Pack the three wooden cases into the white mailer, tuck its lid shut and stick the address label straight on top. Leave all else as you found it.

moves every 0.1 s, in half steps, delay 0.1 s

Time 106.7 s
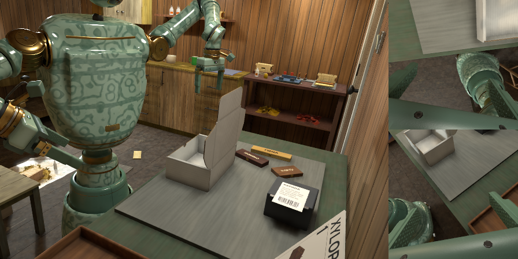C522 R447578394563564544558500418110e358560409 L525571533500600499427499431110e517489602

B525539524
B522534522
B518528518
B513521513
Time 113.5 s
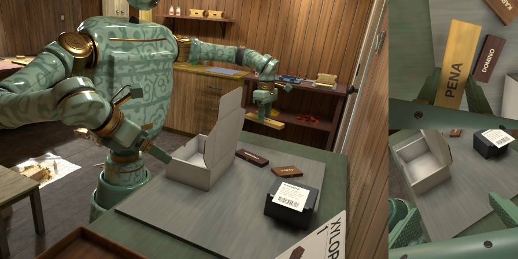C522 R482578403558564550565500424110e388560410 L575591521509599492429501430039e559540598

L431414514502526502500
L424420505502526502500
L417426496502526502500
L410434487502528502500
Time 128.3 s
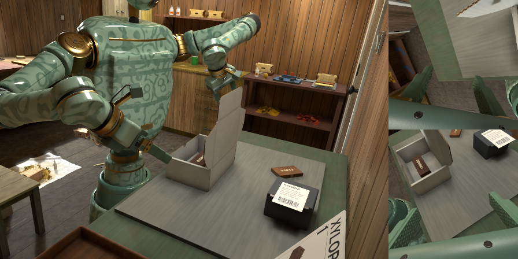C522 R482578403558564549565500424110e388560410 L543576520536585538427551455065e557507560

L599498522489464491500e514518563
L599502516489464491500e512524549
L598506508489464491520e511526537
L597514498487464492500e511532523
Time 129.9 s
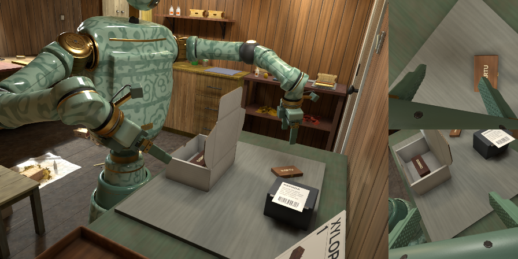C522 R482578403558564549565500424110e388560410 L594602489515597518510517402085e559535545

L498554432477472491500
L495554442477476491500
L496548454481480492500
L497530474487488495500
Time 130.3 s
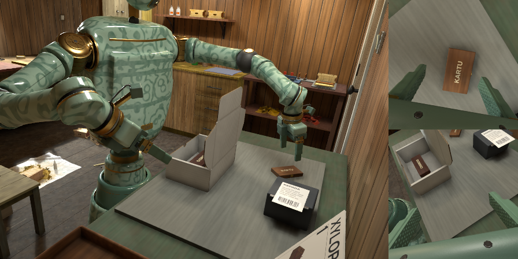C522 R482578403558564549565500424110e388560410 L593613477518598507528502404085e556542538

hold
hold
hold
L500500500
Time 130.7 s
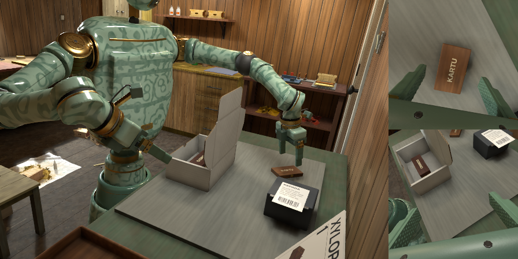C522 R482578403558564549565500424110e388560410 L593614476519598505530499405085e555543538

L500504500500500500496
L500528500
L500554500
L498564500
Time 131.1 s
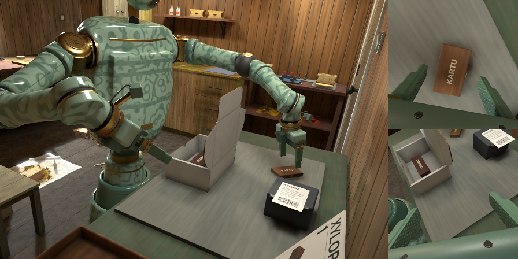C522 R482578403558564549565500424110e388560410 L593620476518598505530500405081e554546537

L500554502500500500492
L498534500
L500516500
hold
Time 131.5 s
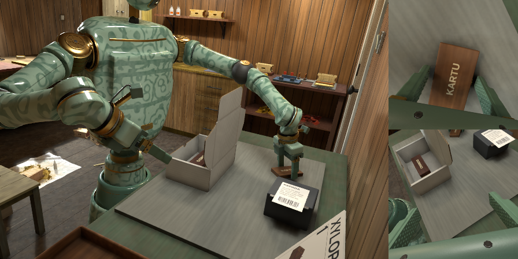C522 R482578403558564549565500424110e388560410 L593628476518598506530500405073e552552535

hold
hold
L500498500500500498460
L498498500500500500460
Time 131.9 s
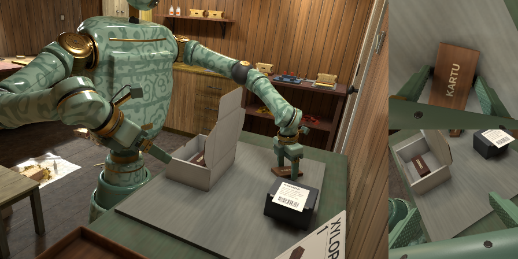C522 R482578403558564549565500424110e388560410 L593629476519598506530500405057e552552535

L498498502500500500460
L500498502500500500490
L500498500500500500490
L500498500500500500490
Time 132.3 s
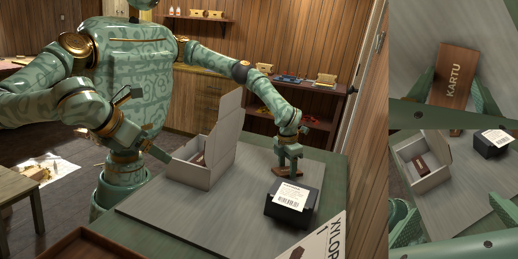C522 R482578403558564549565500424110e388560410 L593628476519598506530500405056e552552535

hold
hold
hold
L498500500
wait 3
L503476522500516502500
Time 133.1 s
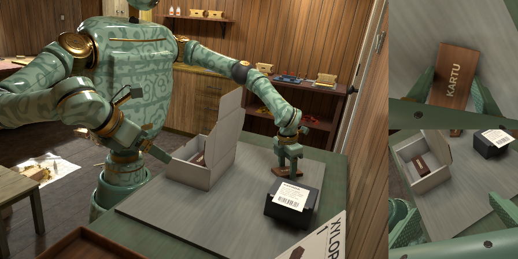C522 R482578403558564549565500424110e388560410 L593628476518598505529500404056e552552535

L505454544501530506500
L508454566499536508500
L505470576501538508500
L500482581501538506500
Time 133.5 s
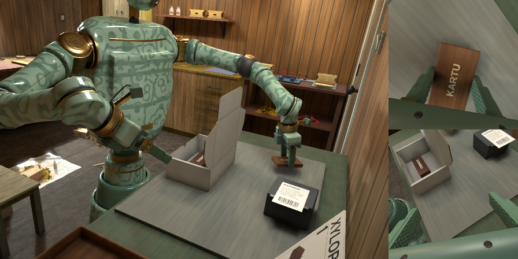C522 R482578403558564549565500424110e388560410 L595621487516599501507500400056e560546552

L494486581501538506500e520482596
L486488584499538508500e514484597
L478488583499538508500
L467484581499538506500
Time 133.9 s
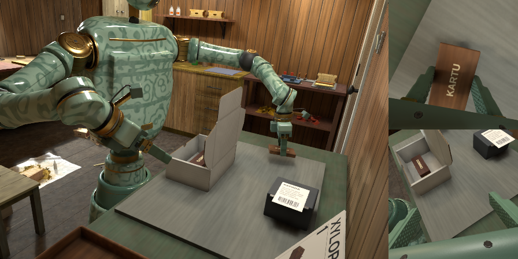C522 R482578403558564550565500424110e388560410 L593618504512599497480499402056e564543572

L459480574501538506500
L448474567501540506500
L439472558499540506500
L431468549499538506500
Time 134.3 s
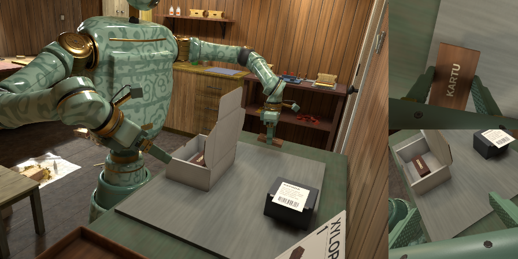C522 R482578403558564550565500424110e388560410 L583613518508599493453497412056e562541590

L424466541499538506500
L419462532501538506500
L416462524498538504500
L415462516498538504500
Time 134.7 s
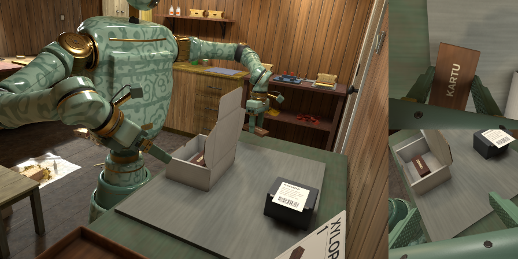C522 R482578403558564550565500424110e388560410 L567606525503600491432495427056e558539601

L414462508498540504500
L411464499498540504500
L412466489498540502500
L411468479498540502500e511482474
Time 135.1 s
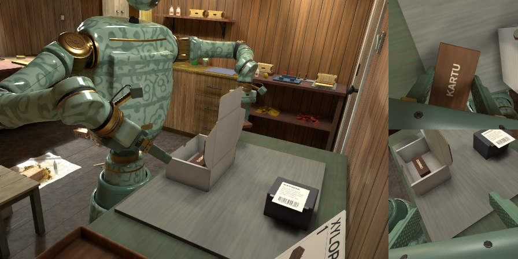C522 R482578403558564549565500424110e388560410 L550599525498599489414493449056e558537603

L414472468496538502500
L418478456496538502500
L425486445496538500500
L435492433496538500500
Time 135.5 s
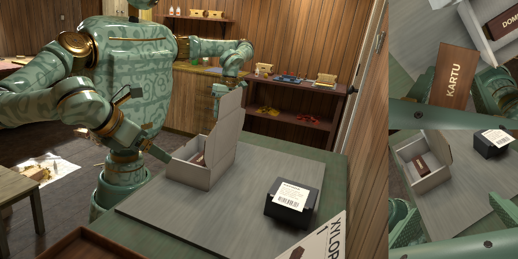C522 R482578403558564549565500424110e388560410 L533594516495599488404492475056e562534591

L440500425494538501500
L448508418494538499500
L455516415494538499500
L465524410494538497500
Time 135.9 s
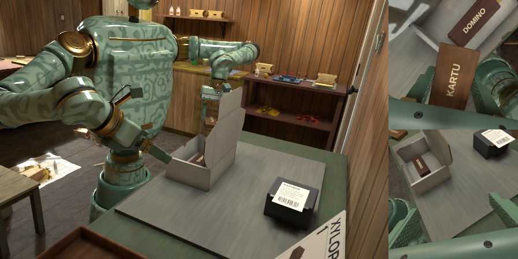C522 R482578403558564549565500424110e388560410 L521596500492599487400492503056e564535569

L471532411492536497500
L475542414492536497500
L480552422490536497500
L489556439491532495500
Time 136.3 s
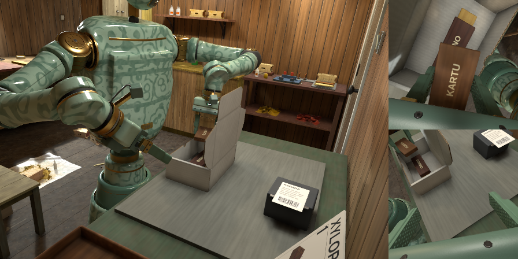C522 R482578403558564549565500424110e388560410 L515604482489598485405494529056e560544551

L495556456491526495500
L497552472494520497500
L498546482494514497500
L499538492496508498500
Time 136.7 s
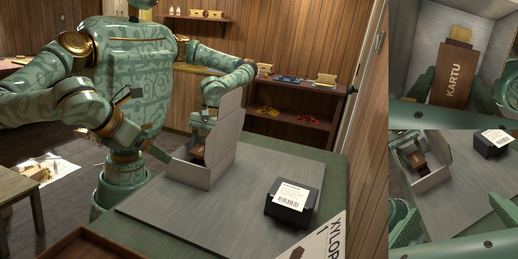C522 R482578403558564549565500424110e388560410 L514615475489598482410498544056e557553547

L502528498
L502514500500502500500
hold
hold
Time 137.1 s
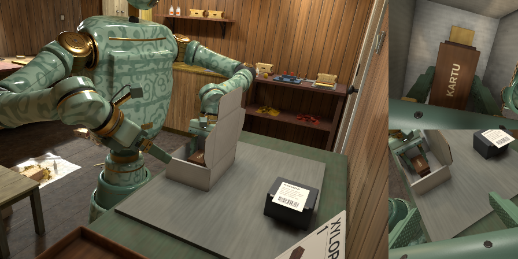C522 R482578403558564549565500424110e388560410 L514619474489598482411499546056e557555547

L500502502500500500517
hold
hold
L500498500
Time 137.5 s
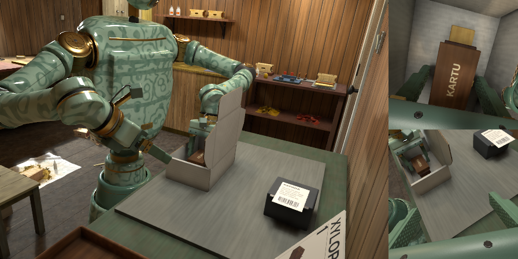C522 R482578403558564549565500424110e388560410 L514619474489598482411499546073e557555547

hold
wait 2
L498464500498500498500
L496430500496502498500
L487418508498500500500
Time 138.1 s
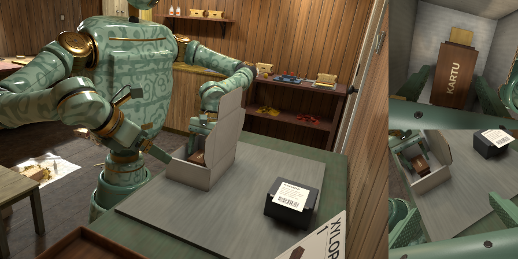C522 R482578403558564549565500424110e388560410 L514612474490597480411500546073e558551547

L477428513502498502500
L483456510
hold
L498498502
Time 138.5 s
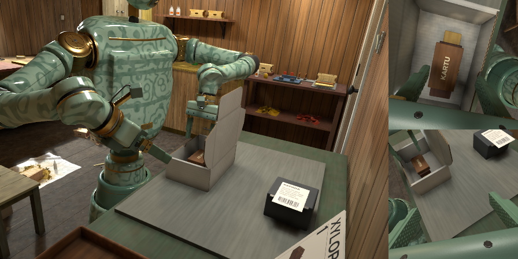C522 R482578403558564549565500424110e388560410 L511602476489598481411499546073e558544546

hold
B500500501
B497496509
B492489524
B486482542
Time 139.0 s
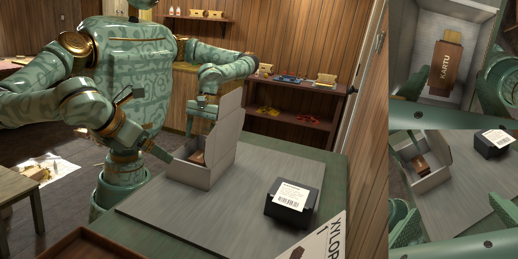C522 R484578404557564551567500426110e390560408 L511602478490598481410499543073e556544549

L496498500 B482476556
B479471565
B478469569
B478469569
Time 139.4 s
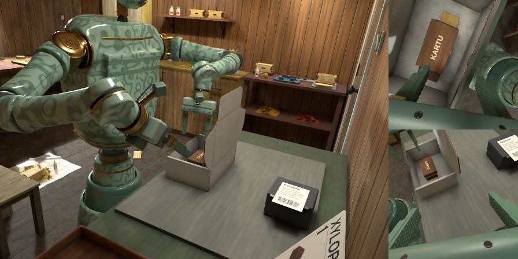C522 R494578412547564560579500439110e400560399 L506602490493598479404499526073e539544568

B480472563
B483477552
B488484538
B493491520
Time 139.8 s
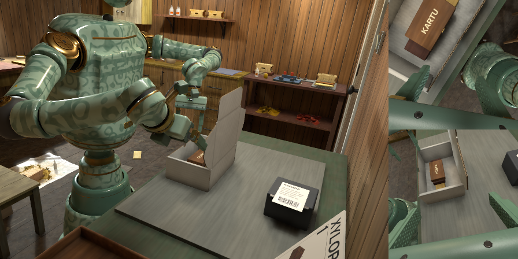C522 R500578420537564567588500452110e411560393 L501602499497598478401499511073e521544581

hold
hold
hold
hold
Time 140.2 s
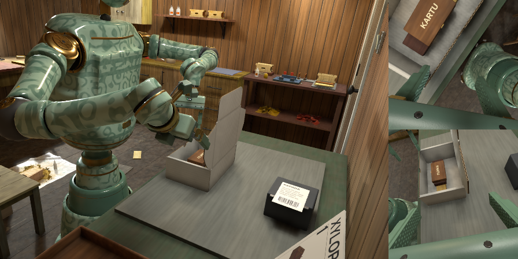C522 R501578421536564567588500453110e411560392 L501602499497598478400499510073e520544582

hold
R526500499502498500460 L535472504500504500460
R554504499504496502460 L569444508500510500460
R558512509502496502460 L590430511498512500460
R538518518498498500460 L588432511498514498490
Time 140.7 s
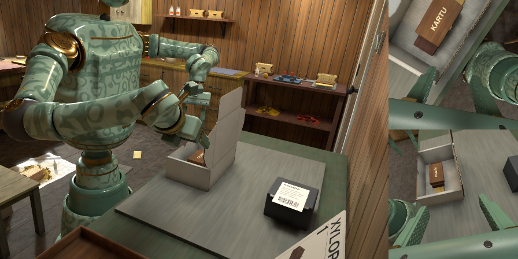C522 R508579421534563569589501455056e421561395 L510595500496598478401499514031e520539585

R516512514 L582428510498516498500
R505504505 L580428510498516500500
L584428510498516500500
L586432512498518500500
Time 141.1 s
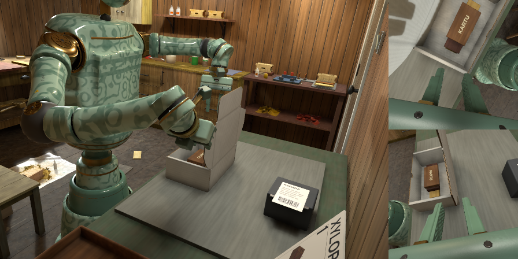C522 R512581423534564569589501455030e423562396 L528580502493597477403499526030e520533586

L590444509498520500500
L591462505498520500500
L580492498498520500500
L562516495498516498500
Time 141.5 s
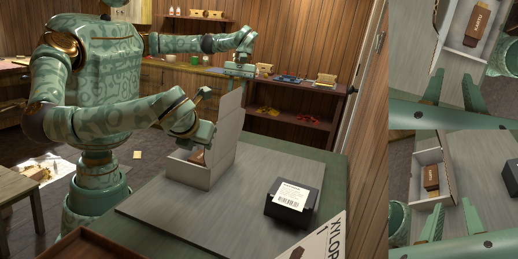C522 R512581423534564569589501455030e423562396 L547570504488596477408498540030e520531578

L534520496498510498500
R498498500
hold
hold
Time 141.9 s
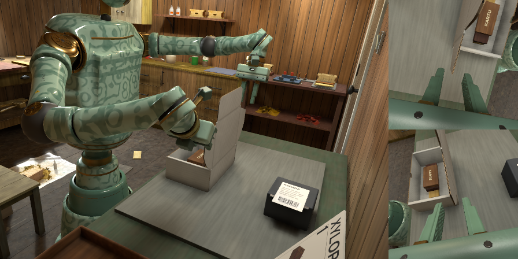C522 R512581423534564569589501455030e423562396 L553573503487596476411499546030e520533575

hold
hold
R503508510500498500497 L498512496500500500497
R509516521 L497528492
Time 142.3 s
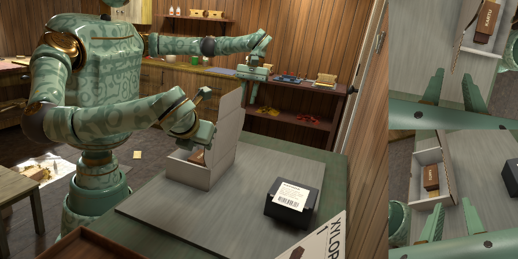C522 R512582423534564569589501455028e423563396 L553574502487596476411499545027e520533575

R514524529500498500497 L495540491500500500497
R516528532 L495542491
R514530535500500500497 L493544489500500500497
R514526533 L493542489
